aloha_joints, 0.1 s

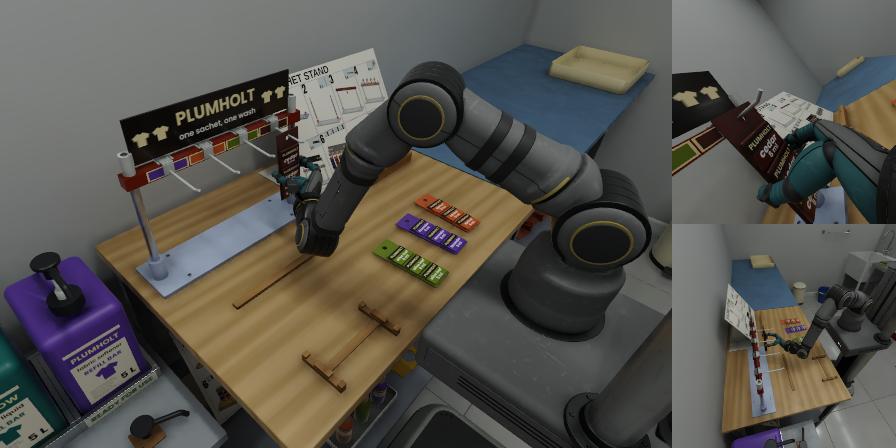R joints -22 58 -1 100 60 -79 68, 609 36 157, 100 0 -2, 0 -100 6, 61, tips 12 7 105, 17 81 107, 3 79 105. Torso joints 587. Base. Camera 35 549 628, 50 -60 -63, -74 -67 4
[-0.380, 1.012, -0.010, 1.745, 1.053, -1.383, 1.180, 0.76, 0.012, 0.007, 0.105, 0.017, 0.081, 0.107, 0.003, 0.079, 0.105, 0.587, 0.000, 0.000, 0.000]

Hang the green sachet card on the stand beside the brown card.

[-0.381, 1.011, -0.010, 1.749, 1.053, -1.385, 1.183, 0.83, 0.012, 0.000, 0.105, 0.017, 0.081, 0.106, 0.003, 0.078, 0.105, 0.587, 0.000, 0.000, 0.000]
